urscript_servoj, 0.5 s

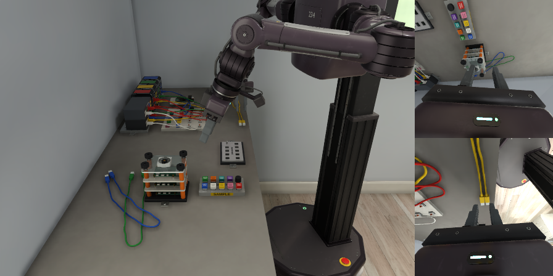R joints 80 96 -119 131 -42 -5 38, 275 -257 64, 10 40 -91, -97 24 0, 25. L joints 92 65 -86 100 -74 -1 97, 555 293 249, 34 -17 -93, 47 88 1, 40. Torso joints 773. Base. Camera 712 1038 640, -18 -86 -47, -97 22 -3
servoj([1.3985, 1.6812, -2.0797, 2.2922, -0.7337, -0.0845, 0.6611]) # right
rq_move(197) # right
servoj([1.6137, 1.1391, -1.4968, 1.7458, -1.2933, -0.0159, 1.6886]) # left
rq_move(162) # left
set_torso([0.773])
set_base([0.000, 0.000, 0.0000])

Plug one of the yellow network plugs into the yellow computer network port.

servoj([1.3828, 1.6647, -2.0937, 2.2753, -0.7031, -0.0915, 0.6520]) # right
servoj([1.6133, 1.1399, -1.4964, 1.7473, -1.2932, -0.0162, 1.6890]) # left
set_base([0.000, 0.000, -0.0003])
